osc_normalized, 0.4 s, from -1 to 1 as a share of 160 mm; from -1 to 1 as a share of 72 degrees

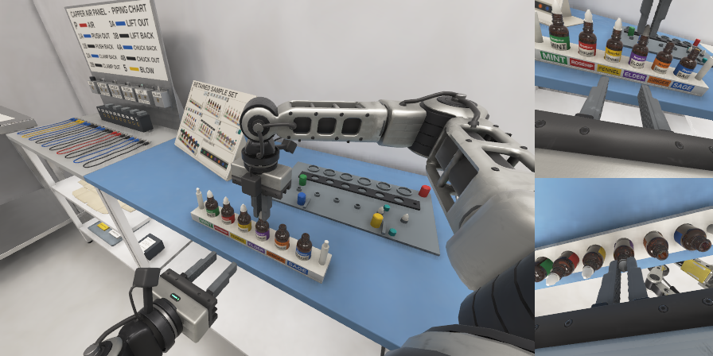R 412 -240 100, 0 0 -100, -90 -43 0, 11. L 384 -123 45, 43 -89 -17, -90 -44 0, 41. Base. Camera 113 -50 423, 69 -47 -55, -57 -82 0

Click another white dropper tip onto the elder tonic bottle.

[-0.002, 0.001, -0.007, 0.000, 0.000, 0.000, 1.00, 0.000, 0.000, 0.000, 0.000, 0.000, 0.000, 0.26, 0.000, 0.000, 0.000]
